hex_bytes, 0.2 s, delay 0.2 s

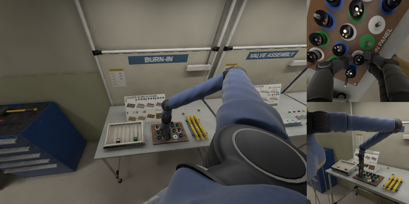R 101 849 520, 1 100 -1, 51 -1 -86, 23, tips 0 -24 176, 15 22 177, -15 22 178. Base. Camera 889, 0 64 77, 100 0 0

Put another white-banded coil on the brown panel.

80B7FC807800800800CA08007EF801800811801800811801800800800
